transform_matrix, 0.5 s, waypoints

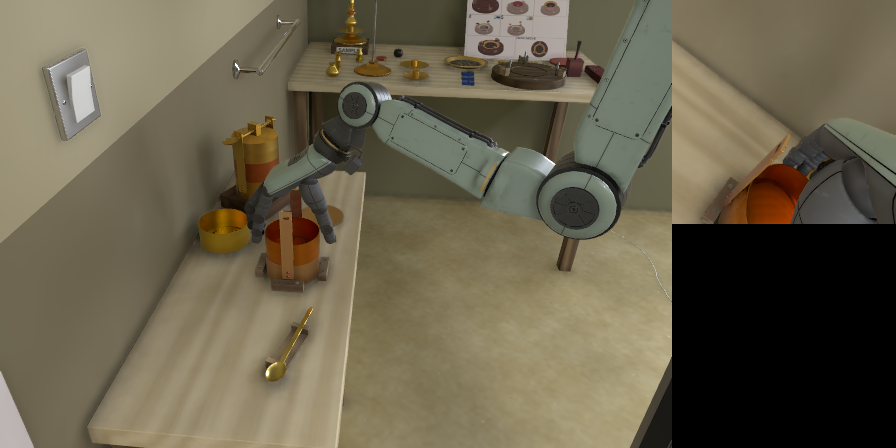R 572 2 83, -3 -1 -100, 94 34 -3, 111, tips 19 -9 149, 28 122 150, 5 122 150, -16 122 146. Camera 161 703 600, 36 -77 -52, -90 -43 1
matrix: -0.341 0.940 -0.028 0.572 0.940 0.341 -0.010 0.002 0.000 -0.030 -1.000 0.083; gripper: 0.111; thumb: 0.019 -0.009 0.149; index: 0.028 0.122 0.150; middle: 0.005 0.122 0.150; ring: -0.016 0.122 0.146

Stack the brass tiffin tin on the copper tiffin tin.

matrix: -0.202 0.979 -0.021 0.591 0.979 0.202 0.008 -0.001 0.012 -0.019 -1.000 0.127; gripper: 0.115; thumb: 0.019 -0.011 0.148; index: 0.028 0.124 0.149; middle: 0.005 0.124 0.150; ring: -0.016 0.125 0.145
